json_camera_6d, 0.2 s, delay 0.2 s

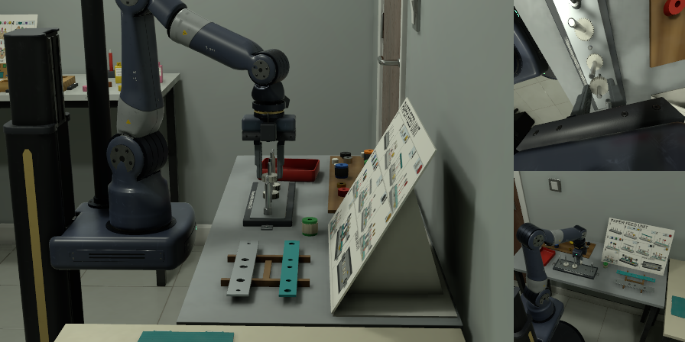R 27 2 1818, 1 96 27, 100 1 -7, 32. Base. Camera 570, -2 -96 -27
{"arm": {"position": [0.027, 0.002, 1.818], "rotation": [0.072, -0.266, 0.961, 0.997, 0.006, -0.073], "gripper": 0.032}, "base": [0.000, 0.000, 0.000]}

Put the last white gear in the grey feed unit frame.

{"arm": {"position": [0.028, 0.042, 1.829], "rotation": [0.072, -0.264, 0.962, 0.997, 0.005, -0.073], "gripper": 0.000}, "base": [0.000, 0.000, 0.000]}
